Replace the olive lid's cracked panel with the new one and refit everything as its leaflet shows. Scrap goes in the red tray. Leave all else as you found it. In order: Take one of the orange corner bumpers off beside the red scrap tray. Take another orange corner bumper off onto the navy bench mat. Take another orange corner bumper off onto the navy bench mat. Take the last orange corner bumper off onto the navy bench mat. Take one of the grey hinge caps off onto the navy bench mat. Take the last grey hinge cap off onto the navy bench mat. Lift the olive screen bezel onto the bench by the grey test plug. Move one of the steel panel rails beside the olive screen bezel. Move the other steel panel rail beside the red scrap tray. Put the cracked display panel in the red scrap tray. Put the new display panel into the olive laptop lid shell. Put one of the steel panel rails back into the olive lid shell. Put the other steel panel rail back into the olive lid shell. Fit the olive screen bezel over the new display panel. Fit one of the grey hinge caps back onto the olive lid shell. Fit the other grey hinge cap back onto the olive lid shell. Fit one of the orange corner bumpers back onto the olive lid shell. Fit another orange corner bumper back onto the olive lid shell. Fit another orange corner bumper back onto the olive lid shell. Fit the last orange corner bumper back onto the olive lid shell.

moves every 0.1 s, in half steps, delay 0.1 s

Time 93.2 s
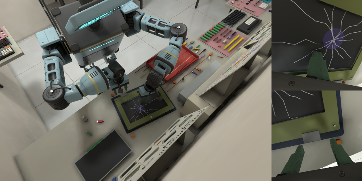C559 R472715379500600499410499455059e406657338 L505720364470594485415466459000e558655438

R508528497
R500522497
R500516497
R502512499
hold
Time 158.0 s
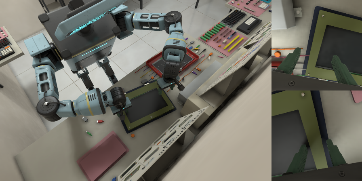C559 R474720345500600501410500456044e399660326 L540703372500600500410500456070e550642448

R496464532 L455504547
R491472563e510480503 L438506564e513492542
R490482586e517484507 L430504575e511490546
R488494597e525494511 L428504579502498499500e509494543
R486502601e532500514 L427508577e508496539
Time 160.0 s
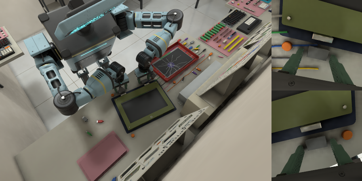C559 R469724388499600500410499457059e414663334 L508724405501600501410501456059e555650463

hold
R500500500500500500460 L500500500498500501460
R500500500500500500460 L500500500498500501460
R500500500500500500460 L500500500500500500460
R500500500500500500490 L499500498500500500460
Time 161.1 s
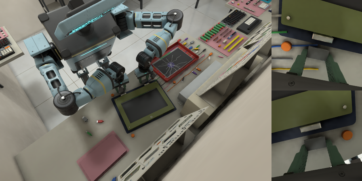C559 R469724388499600500410499457041e414663334 L508724405500600500410500456041e555650463

hold
R500476500e498482497 L499474498e497480502
R500452497e498466497 L500452497
R509456479 L509454481
R516474461500498500500 L519472464500502500500
R518490460 L519490462
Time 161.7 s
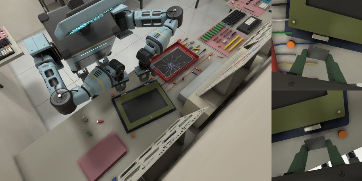C559 R471715382499600500410499456041e412657333 L510715400500600500410500456041e554645462

R513500471 L513500471
R507504485 L508502487
hold
R500500500 L500500500
hold
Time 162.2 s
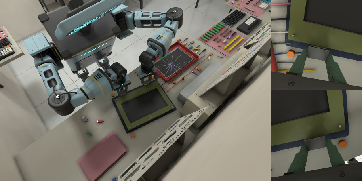C559 R472716380499600500410499456041e412657332 L512716397500600500410500456041e554645460

R500500500 L500502500
R502508499501500502500 L500510497
R503514498 L500516497
R500516497 L500518497
R500514497 L500514497501498502500
R500510497 L500510497
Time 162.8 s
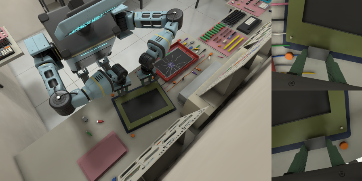C559 R473719379498600501410499456041e412659332 L512719397500600500410500456041e554647459

R502508496 L501510494
R502506496 L501506494
R500506497 L499504498
hold
hold
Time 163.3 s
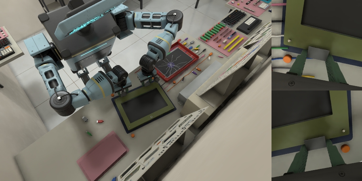C559 R473720379499600501410499456041e412660332 L512721396500600500410500455041e554648458

R500500500 L500508500
L500512500
R500500500 L500516500
L499518498
L499520498
L499518498
L499512498
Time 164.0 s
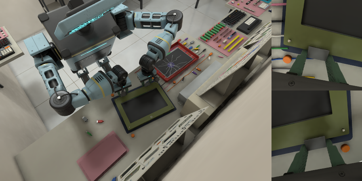C559 R473720379499600500410499456041e412660332 L512721396500600500410500455041e554648458

R502498499 L499504498
R502492499503500500500e500500500 L499496498e499492498
R500488500504500502500e500492500 L499490498504500502500
R499492498504500502500 L499490498
hold
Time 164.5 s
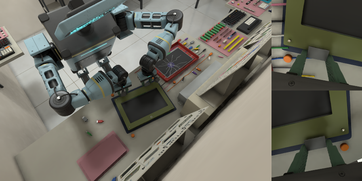C559 R473718379497600503410499456041e411659332 L512720396499600502410500455041e553647458

L499496498501500502500
hold
hold
R500508500497500500500 L498504501497500500500
R500514500496500498500 L498508501496500498518
R498516501496500498500 L498506501
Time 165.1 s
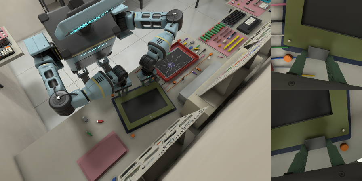C559 R473719379498600502410499456041e412660332 L512721396500600500411500455041e554647458

R500516500
R500518500
R500520500 L502502499
R500520500
hold
R500512500
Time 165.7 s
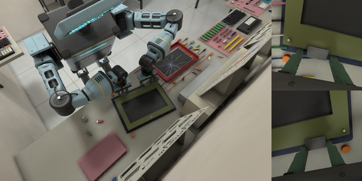C559 R473720379499600500410499456041e412660332 L512721396500600500410500455059e553647458

R500504500
R500498500504500502500
R500490500507500503500
hold
hold
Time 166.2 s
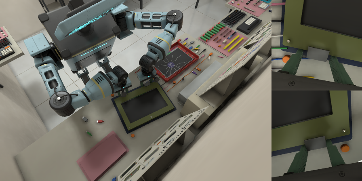C559 R473719379498600503410499456041e411660332 L512721396500600500410500455059e554647458

R500496500
hold
R500498500
R500504500497500500500
R500508500496500498500
R500506500
R500502500500500500518
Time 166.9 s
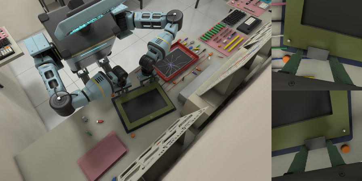C559 R473720379499600501410499456041e411660332 L512721396500600500410500455059e553647458

L500500500
hold
hold
hold
hold
R500482500 L500482500
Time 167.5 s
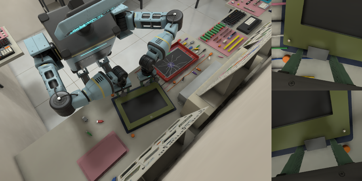C559 R473721379499600501410499456059e411661332 L512721396500600500410500455059e553647458

R496466501500500500478 L502466503500500500478
R471462501 L518462522
R444470501e464476481 L533470543
R428486503 L544486557
R425504502 L546504558e507508581
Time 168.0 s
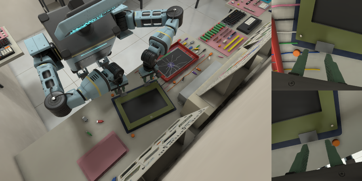C559 R465713379499600501410500456037e404656328 L517713403500600500410500455037e555646471

R446516500500500500500 L535516542502502499500
R474520499 L517520520
R490516500 L506514508
L501504502
R500500500
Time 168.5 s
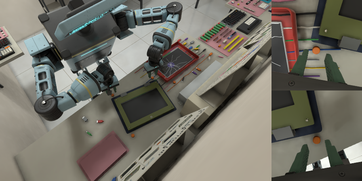C559 R455717379499600501410500456037e398658326 L523717410500600501410500456037e555648479

hold
R502502499 L500504500
R502520499 L501522502
R502538499497498500500 L501538502
R500536500 L500536500
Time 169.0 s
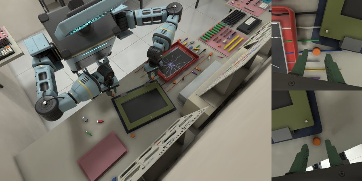C559 R455721378499600500410499455037e399660326 L523721411500600501410501456037e556650478

R500524500 L500524500
R500512500 L500510500
hold
hold
R500500500500500500463 L500500500500498500463
hold
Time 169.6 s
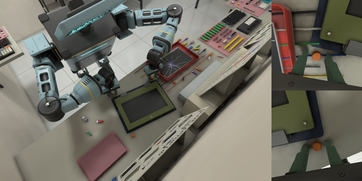C559 R455724379499600500411499455037e399662326 L523724411500600501410501456037e556651478

hold
hold
hold
hold
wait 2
R500474500 L500476500
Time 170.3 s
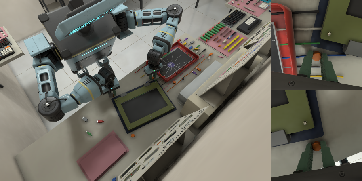C559 R455724379499600500411499455019e399662326 L523724411500600501411501455019e556651478

R504450495 L501452494
R519446472 L511446467e496472478
R533458447 L521456440e495470452
R535480445 L522478438
R528496457 L517496451
